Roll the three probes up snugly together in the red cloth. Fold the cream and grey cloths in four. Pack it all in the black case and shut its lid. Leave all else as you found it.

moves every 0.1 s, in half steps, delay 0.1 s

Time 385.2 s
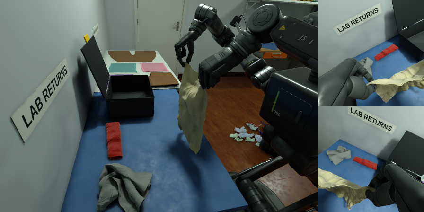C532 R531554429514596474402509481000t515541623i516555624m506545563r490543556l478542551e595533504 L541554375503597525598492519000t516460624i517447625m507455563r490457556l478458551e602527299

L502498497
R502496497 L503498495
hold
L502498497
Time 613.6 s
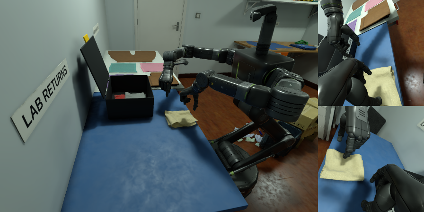C532 R520614474505600492475493403031t515515624i515579626m507543574r490540566l478539560e558573570 L548616444508600498558493419040t515490624i516416625m506456575r490460566l479461560e605561363

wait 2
L501498503
hold
L502498501
hold
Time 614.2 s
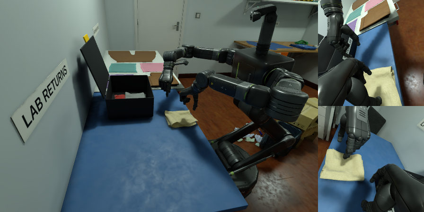C532 R520614474505600492475493403031t515515624i515579626m507543574r490540566l478539560e558573570 L548616444508600498558493419039t515490624i516416625m506456575r490460566l479461560e605561364

hold
R503506488499492502500 L503506511500508500500t500499500i500501500
R504516474499484502500 L503514523500516500500t500498500i500502500
R505524464501478503500 L503520530500522500500t500495500i500505500m500500499r500500499
R504524463502480501500 L503518527499522502500t500498500i500502500e473510521
R504522463501480503500e486510457 L504518528500522500500t500496500i500504500e476506521
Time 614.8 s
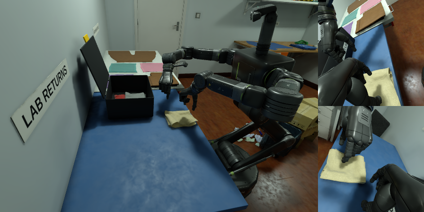C532 R520617470505600492483493402031t515515624i515579626m507543574r490540566l478539560e557575566 L548619447508600497550493414036t515488624i516418625m506456575r490460566l479461560e602563365

R505522464501478503500 L504518528500522500500t500499500i499500500e476510521
R504522465501478503500 L504518528500520500500t500497500i500504500
R505524464502478501500 L504518528499520502500t500501500i500501500
R504522465500480500500 L504518528500520500500t500501500i500500499
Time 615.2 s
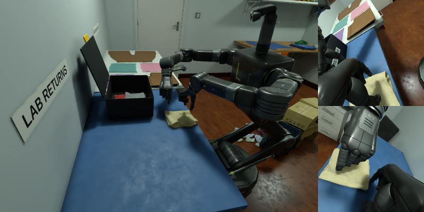C532 R520621463505600494498494400031t515515624i515579626m507543574r490540566l478539560e554577557 L548623452508600495537493407032t515485624i515421626m506456574r490460566l479461560e597564369

R505522464501480503500i500499500 L504518528500522500500t500499500i500499500
R504524465501480503500 L504518528500522500500t500499500
R504522465501480503500 L505518526500520500500
R503520479499486502500 L503518518500514500500i500501500
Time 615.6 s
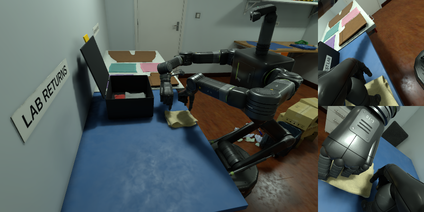C532 R521626456504600495512495401031t515515624i515578626m507543574r490540566l478539560e553581548 L549627458507600494523493403032t515485624i515421625m506456574r490460566l479461560e593568374

R502518492 L502518508
R502518501 L502518501
R502518501 L503518502
R502518501 L502520501
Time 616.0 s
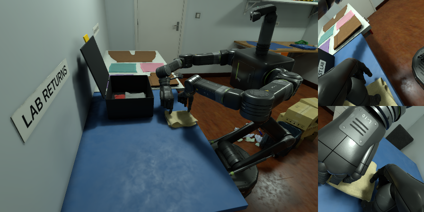C532 R521630453504600495518494402031t515515624i515578626m507543574r490540566l478539560e553584544 L549630460507600494517493402031t515485624i515422625m506456574r490460566l479461560e591570376

R502518501 L502518501
R502518501 L502518501
R502518501 L502516501
L502512501
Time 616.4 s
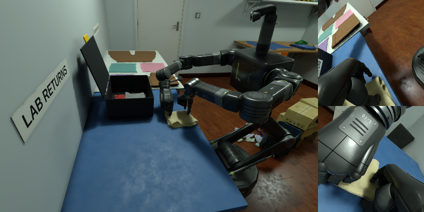C532 R521635453504600495518494402031t515515624i515578626m507543574r490540566l478539560e553586543 L549635460507600494517493402031t515485624i515422625m506456574r490460566l479461560e591573376

Le499496502
hold
hold
hold
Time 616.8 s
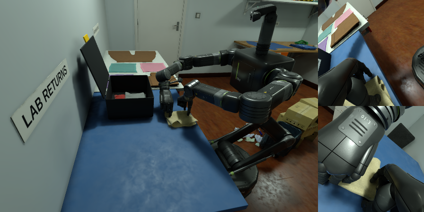C532 R521636453504600495518494402031t515515624i515578626m507543574r490540566l478539560e554587543 L549636460507600494517493402031t515485624i515422625m506456574r490460566l479461560e591573376

hold
hold
R502498501
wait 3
R502500501 L503500499
R502502501 L503502499
R502504501 L503504499
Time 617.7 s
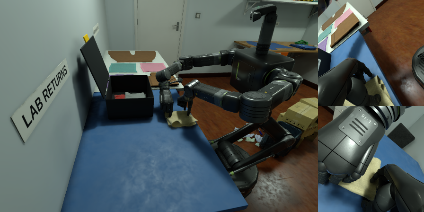C532 R521637453504600495518494402031t515515624i515578626m507543574r490540566l478539560e554587543 L549637460507600494517493402031t515485624i515422625m506456574r490460566l479461560e591573376

R502504501 L502504501
R502504501 L502504501
R502504501 L502504501
R502502501 L502504501
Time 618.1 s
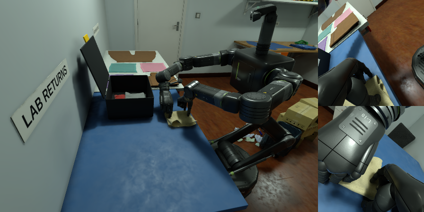C532 R521638453504600495518494402031t515515624i515578626m507543574r490540566l478539560e554588543 L549638460507600494517493402031t515485624i515422625m506456574r490460566l479461560e591573376

R502504501t500501500 L503506499
L503504499
Li500499500
hold
Ri500500499
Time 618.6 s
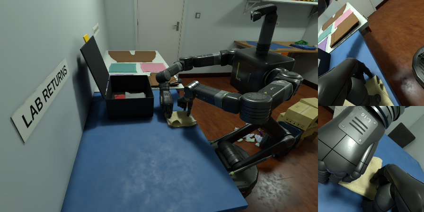C532 R521638453504600495518494402031t515515624i515578626m507543574r490540566l478539560e554588543 L549638460506600494518493402031t515485624i515422625m506456574r490460566l479461560e591574376

Li500499501
Ri500501500
Li500498501
Rt500503500i500498500 Li500501500
R503502499t500505500i500495500r500500499l501500499 L501504498t500494499i500506499l500500499
R504502498t501510499i501490499m500500497r500500497l501500497 L502502497t501489499i501511499m500500497r500500497l500500497
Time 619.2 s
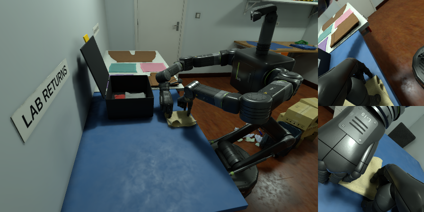C532 R521638453504600495518495402030t515515624i515578625m507543574r490540566l478539560e554588543 L549638460506600495518494402031t515485624i515423626m506456574r490460566l479461560e591574376

R503502495500500500500t501517498i502486498 L502502492t501484498i502516497
R503500495t501513498i501490498m500500497r500500497l501500497 Lt500489499i501512498m500500497r500500497l501500497
R503500495t500515497i501487497m500500497r500500497l501500497 L503498495t500487497i501513497m500500497r500500497l501499498
R502500497500500500500t500511498i500490498m500500497r500500497 L504498498t500490498m500500497l501499498
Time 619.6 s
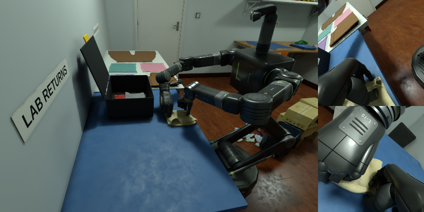C532 R521638452504600496518495402009t516529622i516565623m507543571r490540563l479539556e554588542 L549638459507600494517493402010t516471623i516437623m506456570r490460562l479461556e591574375

R503500495t500509498i501491498m500500497r500500497l500500498 L503500495t500494499i500505499m500500497r500500497l500500498
Rt500506499i500494499m500500497r500500497l500500498 L503500495502498501500t500499501i500500501l500500498
R503500495t500501501i500499501m500500497l500500498 L503502495t500503501i500497501m500500501r500500501l501500500
R503502495t499499501i499502501m500500497r500501498l500501498 L503502495t500507502i499493502m500501504l500500503
